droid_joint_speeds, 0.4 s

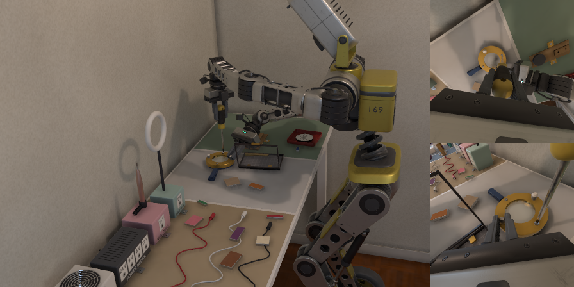R joints 28 37 -50 97 -104 35 -38, 479 -39 37, 39 78 -49, 90 -44 1, 13. L joints 95 -14 -93 38 -84 91 12, 528 -80 190, 0 0 -100, -64 -77 0, 32. Torso joints 366. Base. Camera -142 1696 949, 33 -84 -42, -94 -33 -8

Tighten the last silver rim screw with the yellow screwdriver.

[0.00, 0.00, 0.00, 0.00, 0.00, 0.00, 0.00, 1.00, 0.01, -0.03, -0.04, -0.05, 0.03, -0.01, 2.07, 1.00, 0.000, 0.000, 0.000, 0.000]
